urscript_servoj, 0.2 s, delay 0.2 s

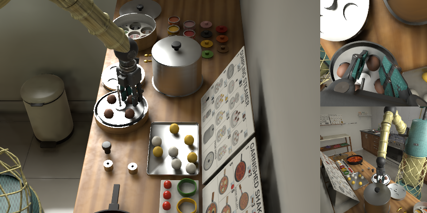R joints 124 3 10 95 -19 -31 -21, 787 -161 62, 0 0 -100, 64 -77 0, 43. Torso joints 743. Camera 621 -1546 1348, 14 70 -70, 97 -24 -5
servoj([2.1573, 0.0481, 0.1660, 1.6520, -0.3234, -0.5363, -0.3601])
rq_move(158)
set_torso([0.743])

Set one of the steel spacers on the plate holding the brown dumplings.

servoj([2.1799, 0.0491, 0.1688, 1.6618, -0.3210, -0.5480, -0.3595])
rq_move(156)
